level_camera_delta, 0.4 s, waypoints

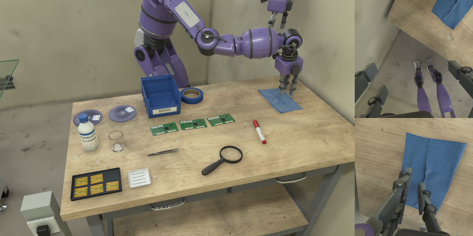R 497 666 1086, 15 99 6, -96 16 -24, 19. L 471 486 1334, 0 100 0, -52 0 -85, 128. Camera 724, 0 61 79, 100 1 0

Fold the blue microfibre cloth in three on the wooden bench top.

R533497511495505514508 L500500500500500500500
